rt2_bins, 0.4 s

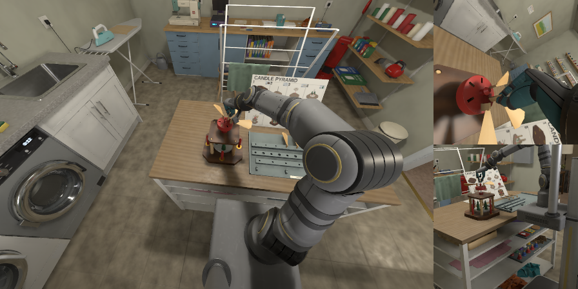R 521 166 244, 21 -2 -98, 68 72 13, 0, tips 14 32 104, 14 43 105, 6 38 53. Base. Camera 12 167 709, 58 6 -81, 11 -99 0

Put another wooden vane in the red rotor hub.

0 129 129 123 128 128 128 255 128 128 128 128 128 128 128 128 128 128 128 128
